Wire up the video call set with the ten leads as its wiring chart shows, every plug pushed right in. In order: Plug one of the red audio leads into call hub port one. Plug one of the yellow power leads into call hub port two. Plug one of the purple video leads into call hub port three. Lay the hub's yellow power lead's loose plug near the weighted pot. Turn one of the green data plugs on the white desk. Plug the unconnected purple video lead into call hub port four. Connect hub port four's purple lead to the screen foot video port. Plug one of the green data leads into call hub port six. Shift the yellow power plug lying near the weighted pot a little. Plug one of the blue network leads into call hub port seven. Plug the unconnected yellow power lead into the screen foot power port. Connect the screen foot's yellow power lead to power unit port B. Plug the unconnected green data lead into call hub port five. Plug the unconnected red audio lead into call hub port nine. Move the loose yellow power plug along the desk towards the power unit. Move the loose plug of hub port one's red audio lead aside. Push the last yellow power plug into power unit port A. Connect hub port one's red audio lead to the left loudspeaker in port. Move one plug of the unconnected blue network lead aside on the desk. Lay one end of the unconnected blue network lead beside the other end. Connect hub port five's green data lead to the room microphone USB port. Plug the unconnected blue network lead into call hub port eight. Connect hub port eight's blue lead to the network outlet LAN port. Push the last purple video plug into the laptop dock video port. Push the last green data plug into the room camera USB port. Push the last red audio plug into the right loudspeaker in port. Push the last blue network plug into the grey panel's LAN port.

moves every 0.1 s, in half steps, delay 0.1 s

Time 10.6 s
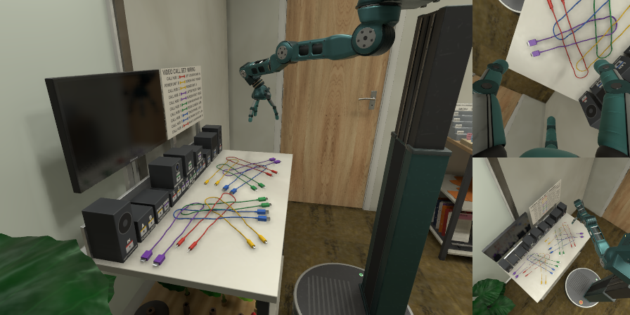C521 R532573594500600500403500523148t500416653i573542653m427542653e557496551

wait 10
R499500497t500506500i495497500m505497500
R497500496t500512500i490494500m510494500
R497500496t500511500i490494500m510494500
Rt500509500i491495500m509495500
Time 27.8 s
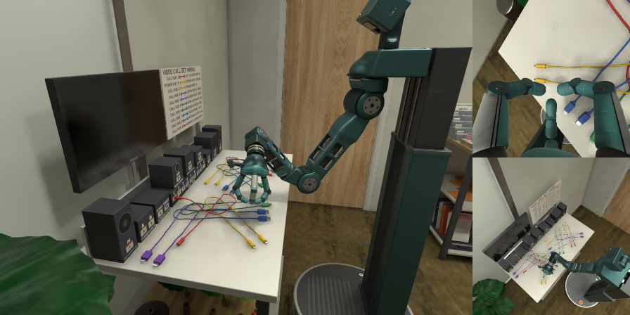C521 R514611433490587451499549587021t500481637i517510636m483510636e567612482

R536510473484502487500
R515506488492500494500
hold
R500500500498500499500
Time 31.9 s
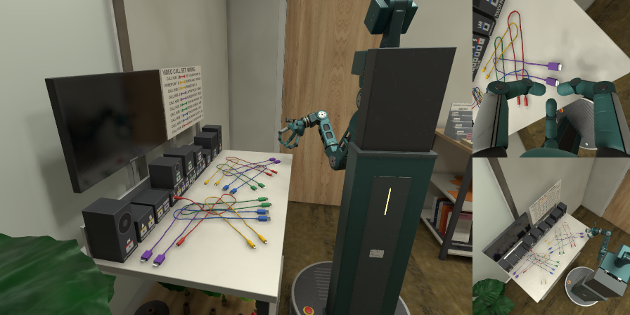C521 R565613593442581498581558503021t500481637i517510636m483510636e624616543

B501500474
B500500481
B500500488
R498500499 B500500495
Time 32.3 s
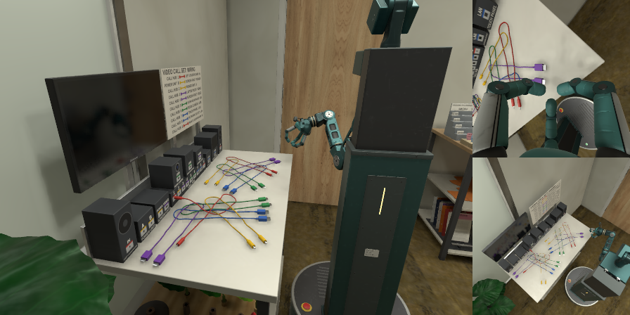C521 R574613598442581503581558496021t500481637i517510636m483510636e629616544

R498500499 B497500499
B491500500
B490500501
hold
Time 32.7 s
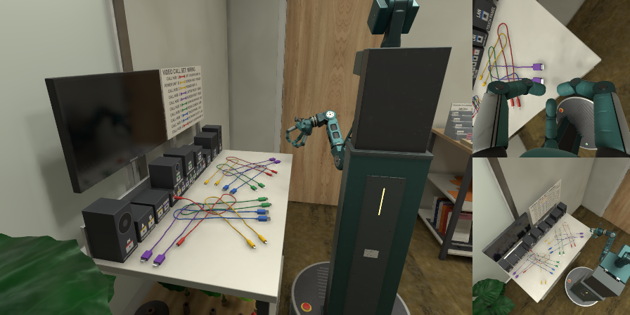C521 R575613597442581503581558495021t500481637i517510636m483510636e629617542

hold
hold
hold
hold
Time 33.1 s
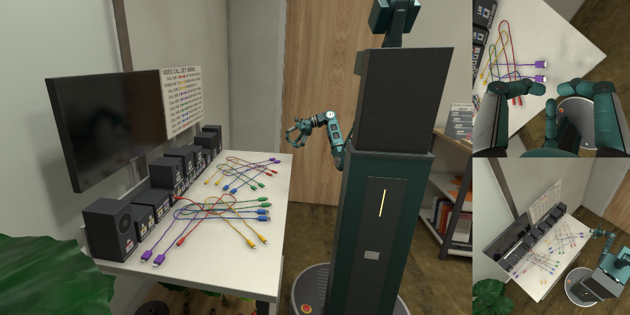C521 R574613595442581503581558496021t500481637i517510636m483510636e629617541

hold
hold
hold
hold
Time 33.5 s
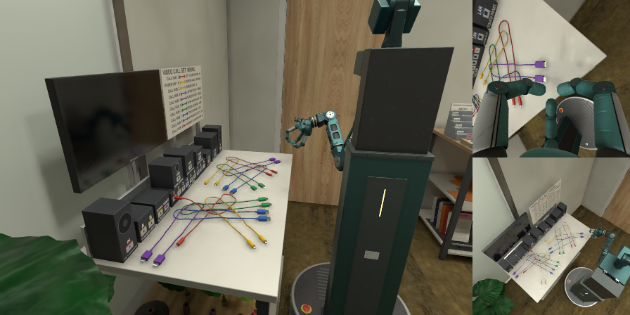C521 R574613595442581503581558496021t500481637i517510636m483510636e629617541

hold
R489498490500496500500
R474498480500494500500
R454498467500488500500
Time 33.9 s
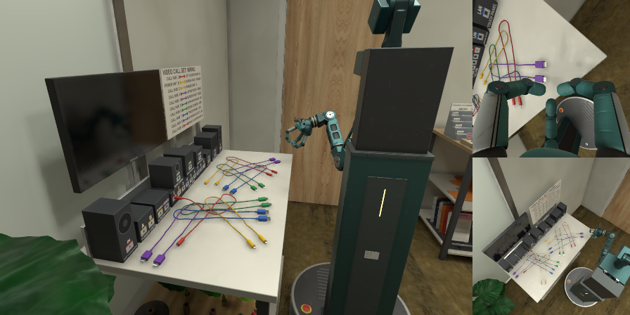C521 R573613595442581503581558497021t500481637i517510636m483510636e629617541

R435496456500484500500
R424496446500480500500
R420498441500480500500
R420500441500480500500
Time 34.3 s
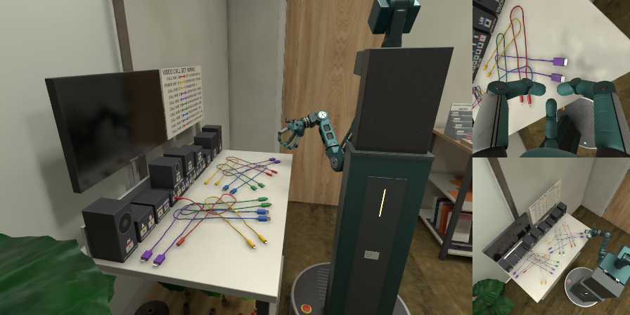C521 R560612585442582496581558506021t500481637i517510636m483510636e623617539

R420502441499478502500
R421504444499478502500
R421506444499480502500
R420508441500480500500
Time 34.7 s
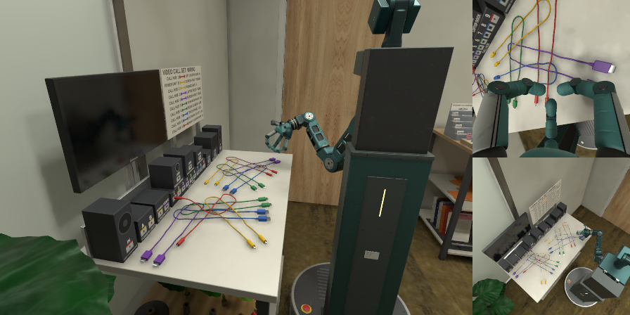C521 R542613572444582486579558519021t500481637i517510636m483510636e615616538

R420508441502478501500
R420510441501478503500
R420512441499480502500
R419512443499480502500
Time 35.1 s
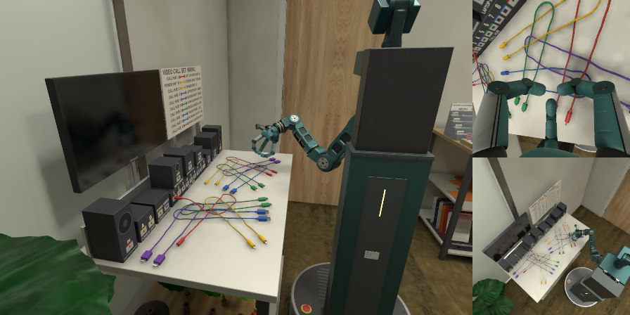C521 R524615559447582478575558532021t500481637i517510636m483510636e605614536

R421514444500480500500
R422516442500480500500
R419518443499480502500
R417520442499478502500
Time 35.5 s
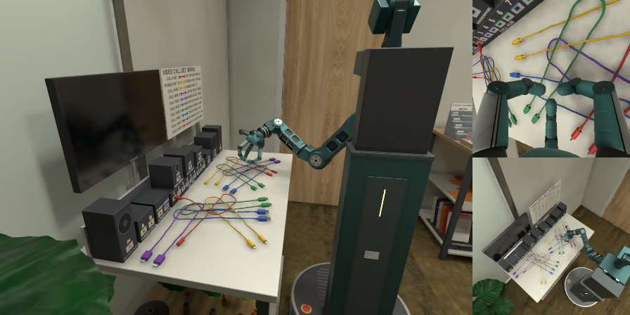C521 R507618546451582470570557543021t500481637i517510636m483510636e594609534

R419520443499478502500
R424520446502480501500
R431520451502484501500
R449516463499488502500
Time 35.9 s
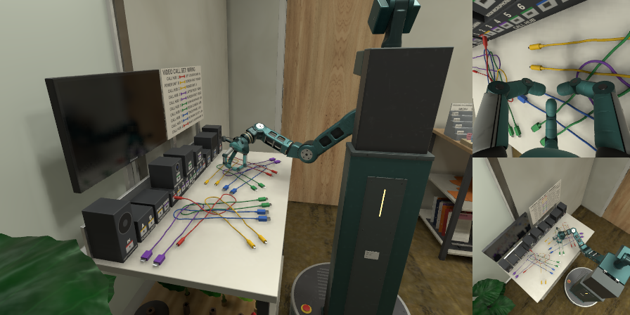C521 R489623533457582462561558554021t500481637i517510636m483510636e581600533

R467510476499492502500
R485504490
hold
hold
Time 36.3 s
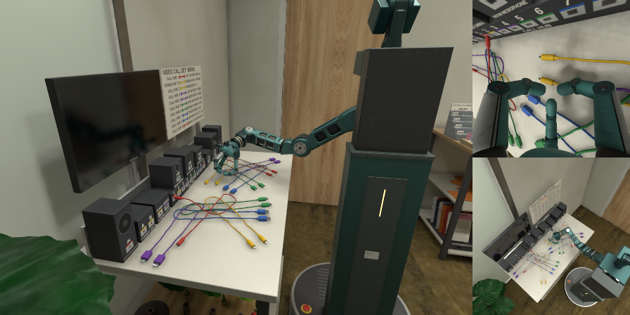C521 R481625527459581459557558558021t500481637i517510636m483510636e574593532

hold
R494510495
R486520488
R481526484
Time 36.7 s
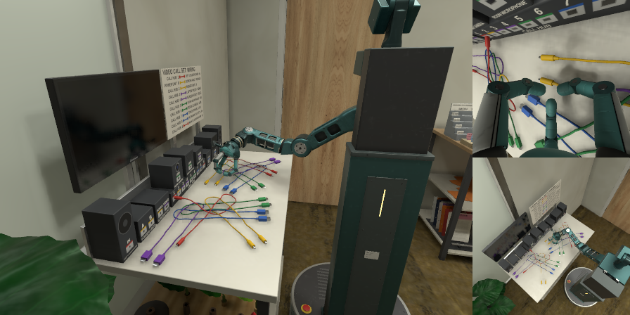C521 R481626527459581459557558558021t500481637i517510636m483510636e574593532

R483530485
R491526491
R498518499t500503500i498499500m502499500
R499510502t500505500i496498500m504498500
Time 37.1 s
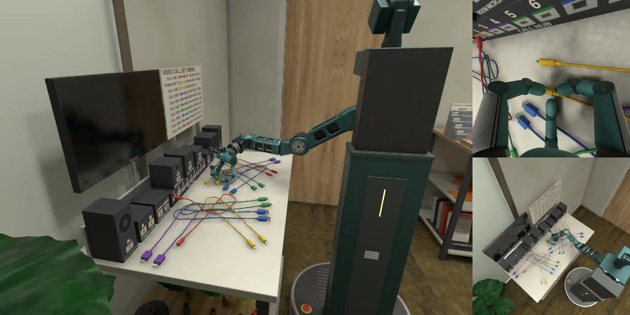C521 R477632524459581459558558558021t500481637i517510636m483510636e571591531

Ri496498500m504498500
Rt500504500i496498500m504498500
Rt500504500i496498500m504498500
Rt500504500i496498500m504498500
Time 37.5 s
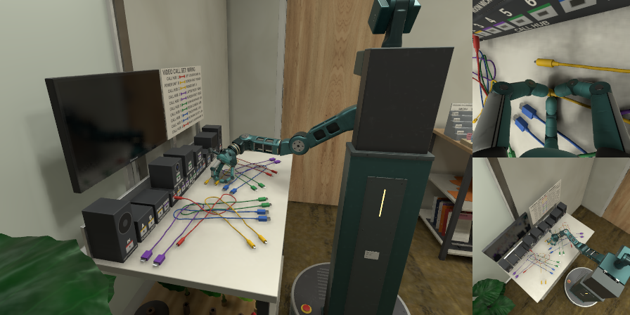C521 R477633524459581459557558558012t500486636i513507636m487507636e571591531

R501502498t500499500i496497500m499500500
Rt500502499i497498498m503498498
Rt500504498i495497496m506497496
hold
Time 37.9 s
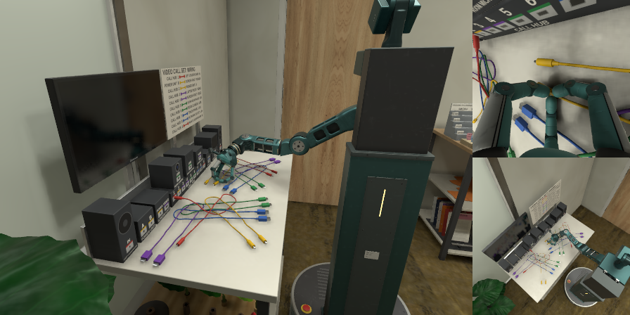C521 R477634524459581459557558558008t500488636i510506637m489507636e571591531

R500502500
Rt500503499i495497496m505497497
Rt500503499i494497495m506496496
R500500500
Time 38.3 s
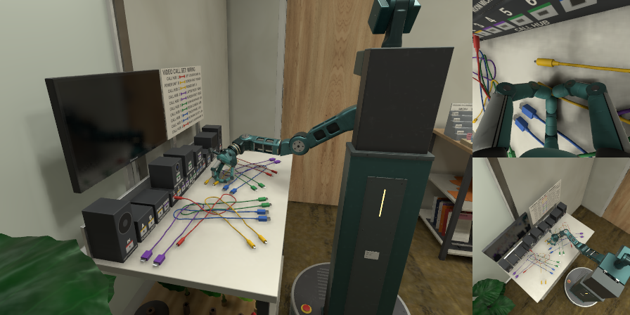C521 R477633524459581459557558558005t500491635i510506637m489506636e571591531

R500492500t500503499i493496494m507496495
R503480499i492496495m508495495
R505462494t500503498i492495494m509495494
R507450486500504500500t500503498i491495493m510494493
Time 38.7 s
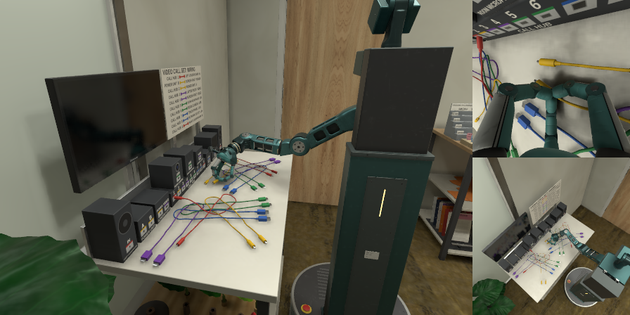C521 R478631524459581459558558558002t500494634i509505636m490506636e572592531

R510446463500512500500t500504497i490494492
R511450438499522502500i489494492m511494492
R504464417499530502500t500505497i488493491m512493491
R492476406499534502500i488493490
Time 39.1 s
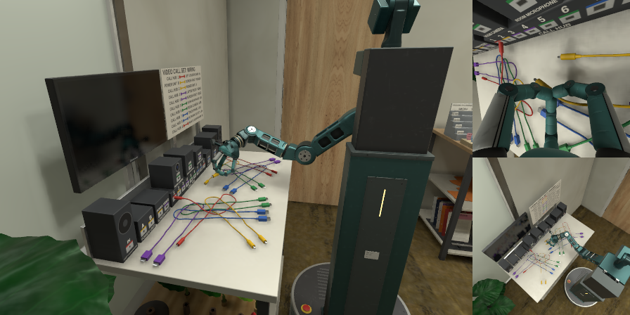C521 R479620514454581464564558550001t500494634i509505636m491505636e576600524

R476492407501536503500t500505497m513493490
R465506415500534504500t500506497i487493490
R468512439498524504500t500506496i486492489m514492489
R476512463499516502500t500507495i485491487m515491487
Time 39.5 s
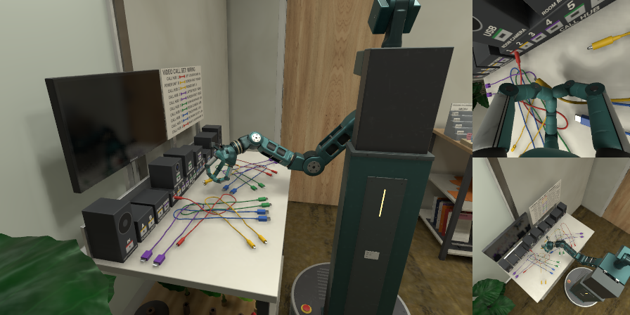C521 R473619495445580477573560533001t500494634i509505637m491505637e580606509

R488506485t500507496i486492489m514492489
Rt500506496i487492489m513492489
hold
hold
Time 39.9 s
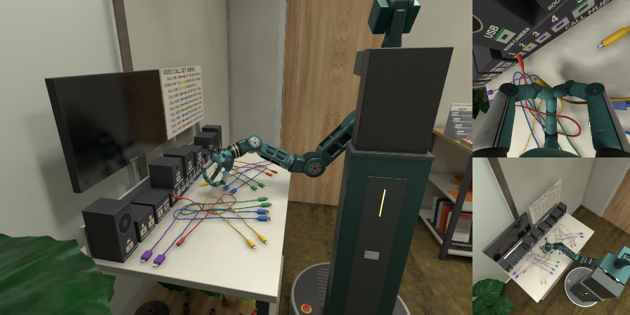C521 R471620492443580479574560529001t500495634i509505637m491505637e579606506

hold
R499500502
R500500504 B498500500
R502500505 B497500500
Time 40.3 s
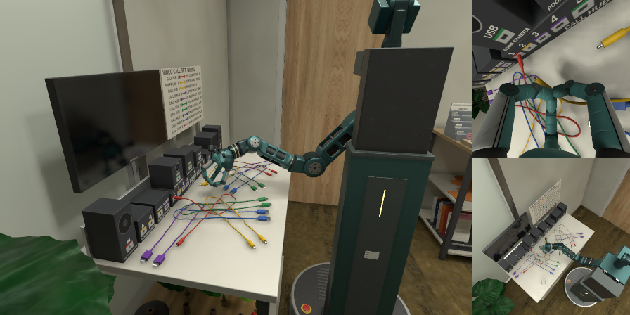C521 R471620492443580479574560529001t500495634i509505637m491505637e579606506

R502500505 B497500500
R503500508 B496500500
R502500510 B495500500
R502500510 B495500500
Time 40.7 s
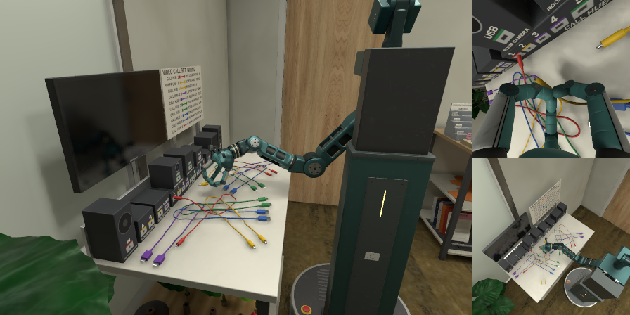C521 R471620492443580479574560529001t500495634i509505637m491505637e579606505

R503500511 B494500500
R504500513 B493500500
R503500515 B492500500
R503498515 B492500500
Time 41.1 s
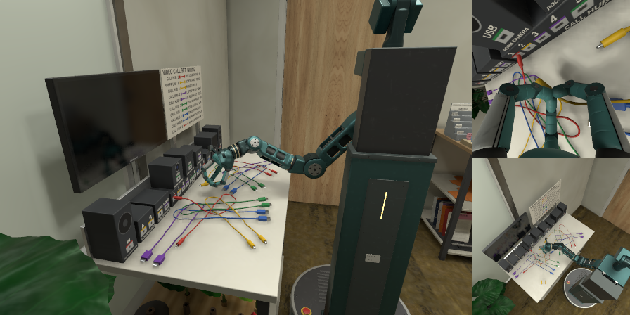C521 R471620492443580479574560529001t500495634i509505637m491505637e579606504

R504498518 B491500500
R503500520 B490500500
R505500521 B489500500
R505500521 B489500500
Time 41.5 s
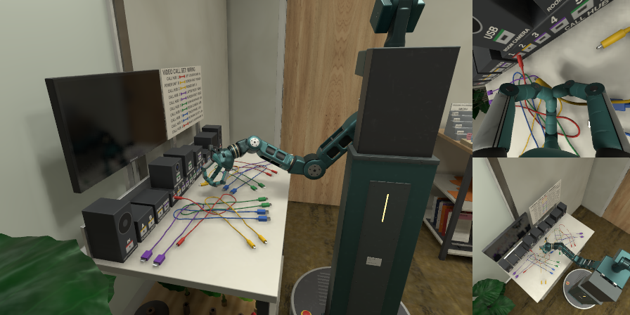C521 R471620492443580479574560529001t500495634i509505637m491505637e579606502

R505500521 B489500500
R506500523 B488500500
R507500526 B487500500
R505500525 B486500500
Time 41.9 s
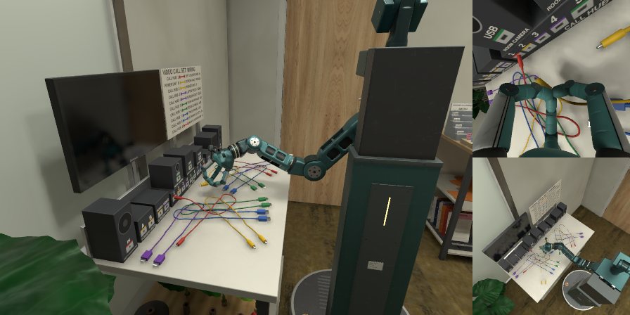C521 R471620492443580479574560529001t500495634i509505637m491505637e578607499

R505500525 B486500500
R506500528 B486500500
R507500530 B486500500
R507500530 B485500499
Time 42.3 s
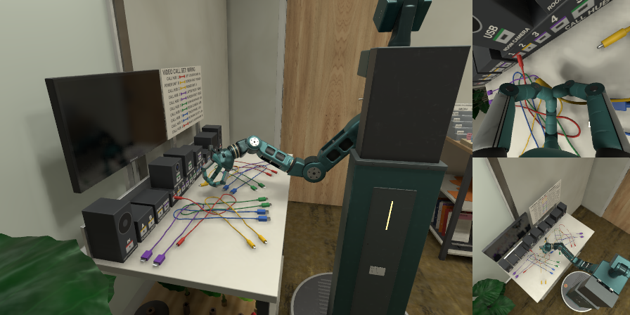C521 R471620492443580479574560529001t500495634i509505637m491505637e578607496

R508500529 B484500499
R507498530 B484500500
R507500530 B484500500
R508500533 B484500500
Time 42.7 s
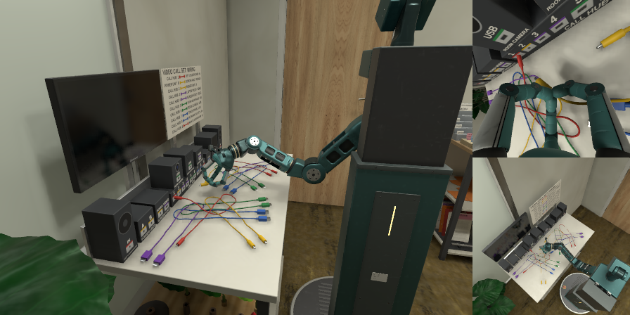C521 R471620492443580479574560529001t500495634i509505637m491505637e577607492

R509500531 B483500500
R506498532 B483500500
R507500530 B483500500
R508500533 B483500500
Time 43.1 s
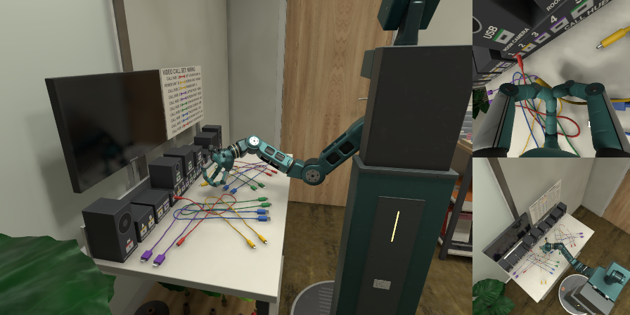C521 R471620492443580479574560529001t500495634i509505637m491505637e576606488

R508500533 B483500500
R507498535 B483500500
R508500533 B483500500
R508500533 B482500500
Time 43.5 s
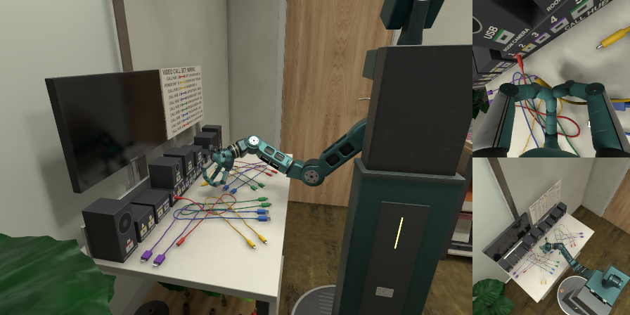C521 R471620493443580479574560529001t500495634i509505637m491505637e574606485

R508500533 B482500500
R508500533 B483500500
R509500531 B484500500
R508498533 B483500499
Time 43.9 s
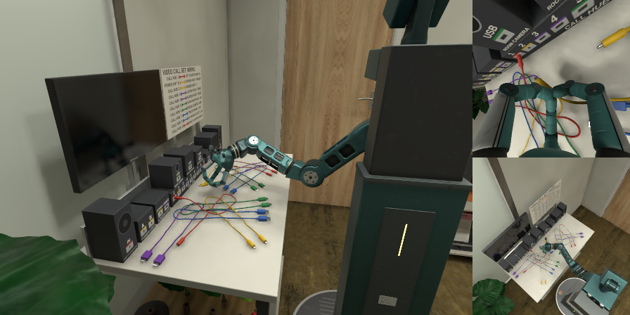C521 R471620492443580479574560529001t500495634i509505637m491505637e573605481

R508498533 B483500499
R507500530 B484500500
R507500530 B484500500
R507500530 B484500500
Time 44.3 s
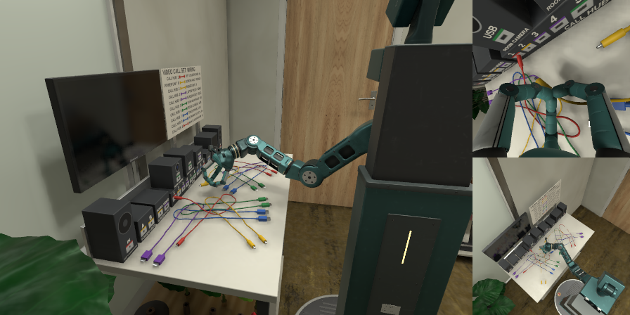C521 R471620492443580479574560529001t500495634i509505637m491505637e572603478

R507500530 B485500500
R508500529 B485500500
R508500529 B485500500
R506500528 B486500500
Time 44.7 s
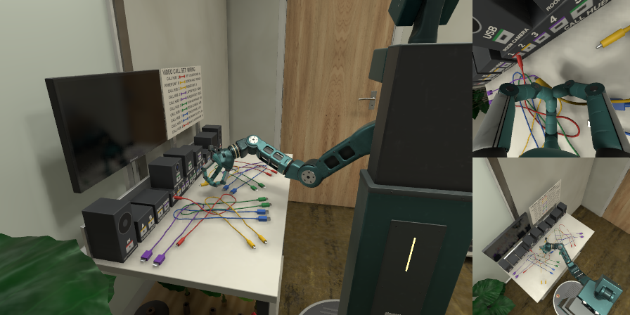C521 R471620492443580479574560529001t500495634i509505637m491505637e570602474

R506498528 B486500500
R505498525 B487500500
R506500523 B487500500
R506500523 B488500500
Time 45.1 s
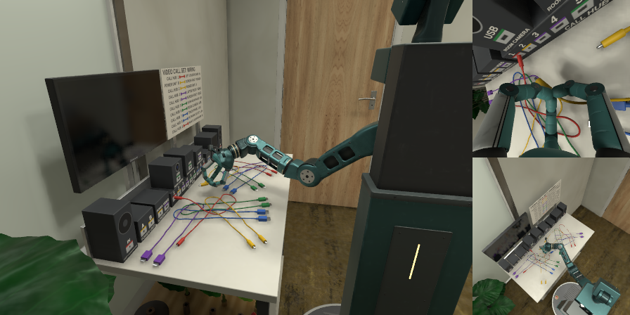C521 R471620492443580479574560529001t500495634i509505637m491505637e569600472

R504500522 B488500500
R505500521 B489500500
R505500521 B490500500
R506500519 B491500500
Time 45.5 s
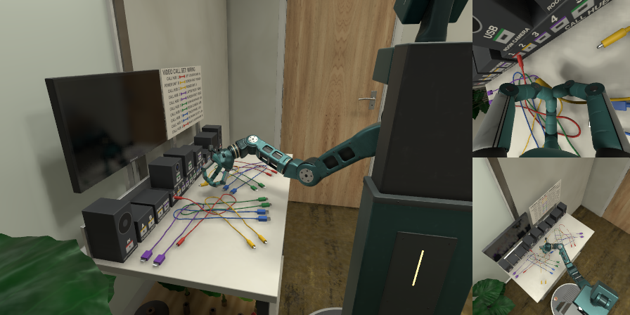C521 R471620492443580479574560529001t500495634i509505637m491505637e568598469

R505500516 B491500500
R503498515 B491500500
R502498514 B492500500
R502500514 B493500500
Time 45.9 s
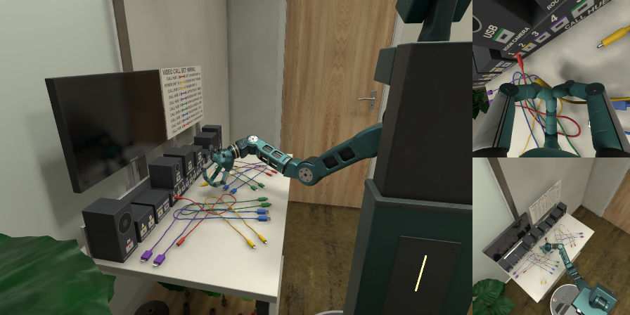C521 R471620492443580479574560529001t500495634i509505637m491505637e567597468

R503500513 B494500500
R503500511 B495500500
R503500508 B496500500
R503500508 B496500499
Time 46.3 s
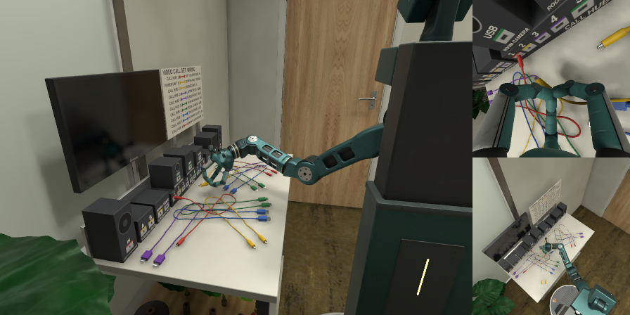C521 R471620492443580479574560529001t500495634i509505637m491505637e566595467

B497500499
R501498503 B498500500
R501498503
R501500503
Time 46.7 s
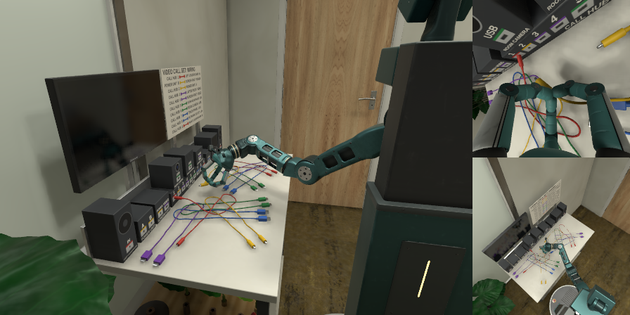C521 R471620492443580480574560529001t500495634i509505637m491505637e566595466

hold
hold
R498502495500506500500
R497504489500514500500
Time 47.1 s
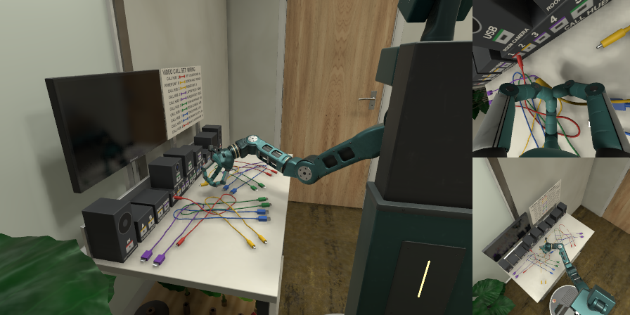C521 R471620492443580480575560528001t500495634i509505637m491505637e566595466

R495506484499528502500
R492510476499538502500
R490512470499544502500t500507495i486492488m514492488
R489510469501548503500
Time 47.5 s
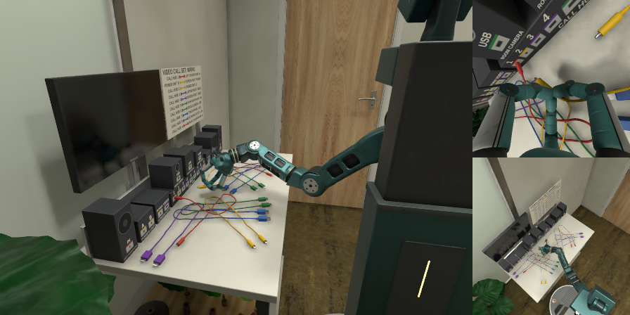C521 R469622489440579493579561510001t500495634i509505637m491505637e569602458

R488510471500546504500
R483510476500542504500t500508494i484491486m516491486
R475512483499534502500t500507495i485491488m515492488
R466512492499524502500t500508494i484491486m516491486
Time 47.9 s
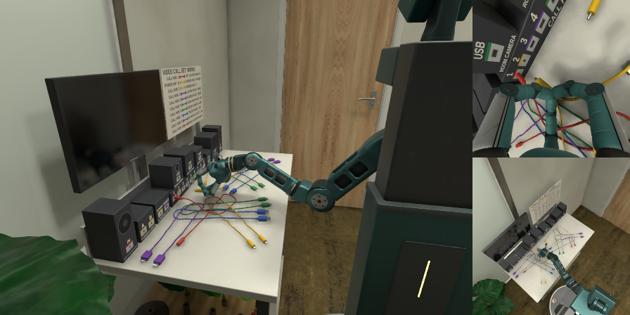C521 R466625484439578513576563484001t500495634i509505637m491505637e571610446

R459512501t500506496i486492489m513492489
R459512506500504500500t500507495i486492488m514492488
R468508506
R479506505t500508494i484491486m516491486
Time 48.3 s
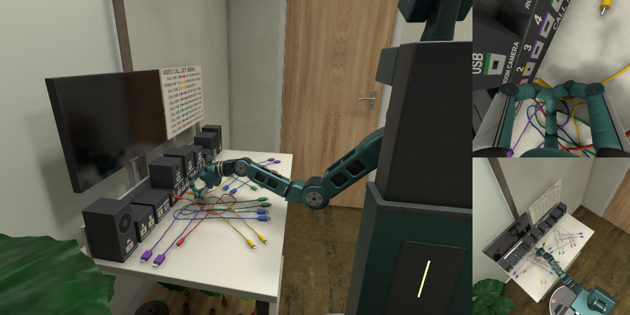C521 R457627484439578517575563478001t500495634i509505637m491505637e566606444

Rt500507495i485491488m515491488
Rt500506496i486492489m514492489
hold
Rt500507495
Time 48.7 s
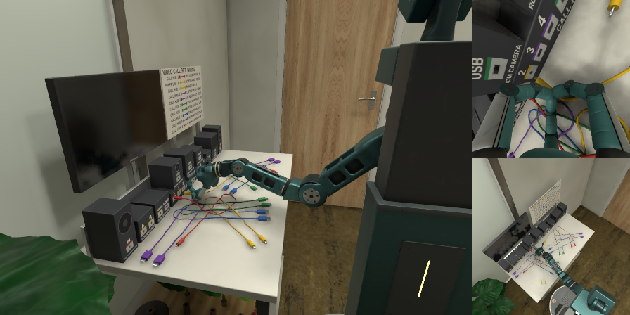C521 R456628485439578517574563478001t500495635i509505638m491505638e564604445

hold
R497500501
R489498503500502496500
R484496505499504493500
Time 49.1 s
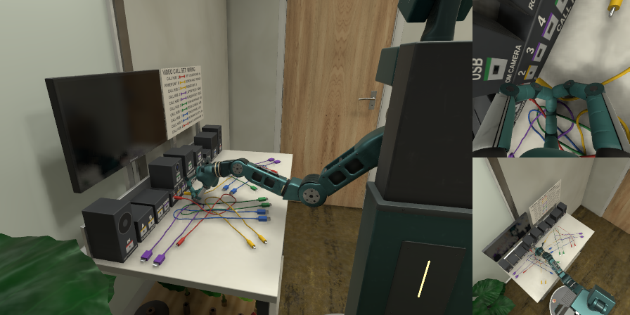C521 R455628485440578517575563478001t500495635i509505638m491505638e563604445

R487498504500502496500
R490500502501500498500
R494502499
R495502497
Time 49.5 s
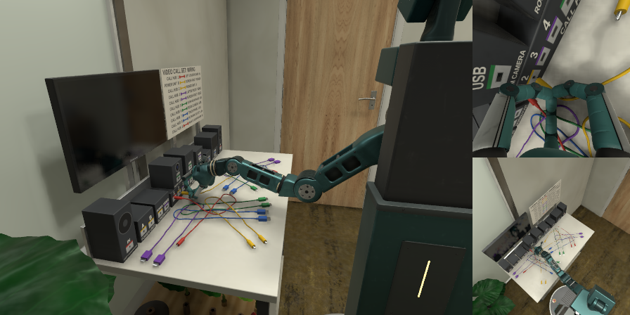C521 R452628486442580518576560477001t500495635i509505638m491505638e560601446

R496504498
R496504498
R496500500
R492498503
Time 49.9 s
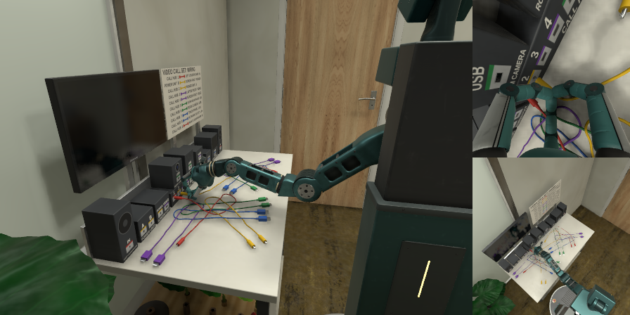C521 R452628485443580518576560477001t500495635i509505638m491505638e559600446

Ri485491487m515492487
Rt500508494i484491486m516491486
Rt500510493i482490484m518490484
Ri481489483m518489483
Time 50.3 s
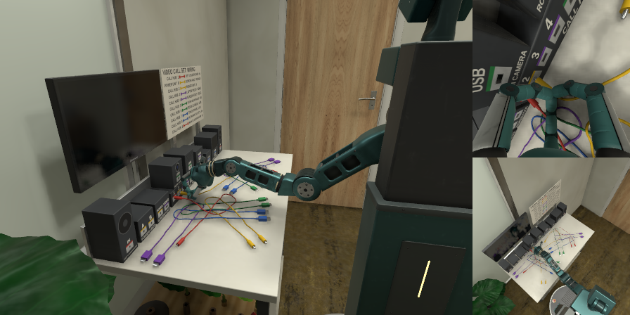C521 R451628486443580518576560477001t500495634i509505638m491505638e558599446

hold
hold
Rt500511492i480489482m519489482
R496496500t500512491i479488480m521488480
R495492502t500512490
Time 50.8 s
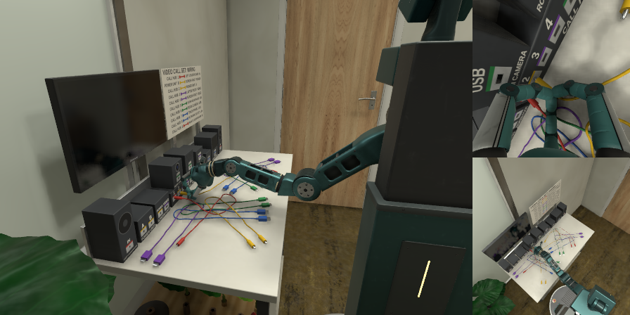C521 R451628486443580518576560477000t500495634i509505638m491505638e558599446

R492494503
R487496503
R485496503
R482496504
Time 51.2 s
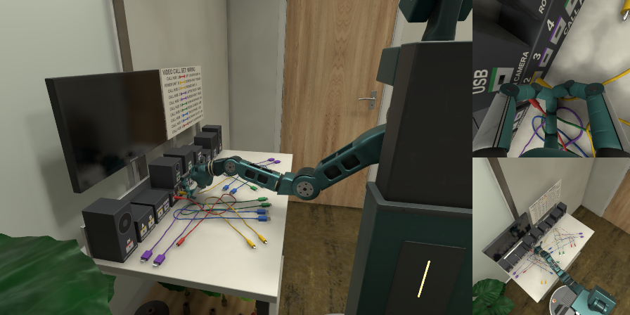C521 R451628486443580518577560477000t500495634i509505638m491505638e558599446

R478496504
R476496503
R480498503
hold
